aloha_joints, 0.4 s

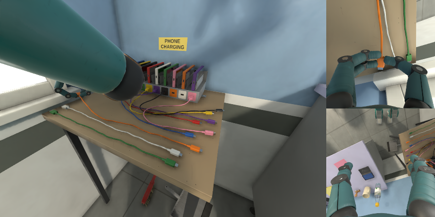R joints 117 52 -54 97 120 -115 -8, 361 -92 446, 0 0 -100, 0 100 0, 126, tips 0 -75 146, 12 74 147, -12 74 147. L joints 60 14 94 109 -54 -109 -106, 233 597 52, -2 9 -100, -100 4 3, 7, tips 0 15 129, 12 -7 130, -12 -13 130. Torso joints 477. Base. Head 46 31. Camera 171 65 254, 60 62 -52, 72 -70 0
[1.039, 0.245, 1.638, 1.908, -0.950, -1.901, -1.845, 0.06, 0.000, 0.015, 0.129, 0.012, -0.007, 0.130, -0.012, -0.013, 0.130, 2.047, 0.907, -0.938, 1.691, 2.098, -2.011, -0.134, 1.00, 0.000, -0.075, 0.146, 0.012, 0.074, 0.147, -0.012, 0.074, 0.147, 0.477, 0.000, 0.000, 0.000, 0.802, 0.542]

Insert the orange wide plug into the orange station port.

[0.984, 0.098, 1.442, 2.060, -0.986, -1.937, -2.141, 0.00, 0.000, 0.002, 0.122, 0.012, 0.003, 0.125, -0.012, -0.002, 0.126, 2.046, 0.908, -0.938, 1.692, 2.098, -2.011, -0.134, 1.00, 0.000, -0.075, 0.146, 0.012, 0.074, 0.147, -0.012, 0.074, 0.147, 0.477, 0.000, 0.000, 0.000, 0.799, 0.541]
